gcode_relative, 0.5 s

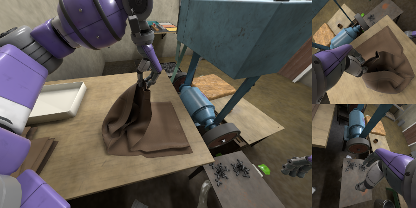R 373 -285 74, -26 -4 -97, 96 14 -26, 69, tips 15 4 124, 21 89 125, 4 89 126, -12 90 122. L 453 225 186, -33 42 -85, -52 67 53, 0, tips 17 -47 121, 20 -62 126, 4 -59 124, -13 -56 122. Base. Head 26 46. Camera 185 35 413, 63 30 -72, 43 -90 0

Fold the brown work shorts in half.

T1 G91 G1 X0.0 Y0.0 Z0.0 A0.0 B0.0 C0.0 S69.4
T2 G91 G1 X0.7 Y-0.5 Z-1.2 A-0.1 B0.2 C0.1 S0.0
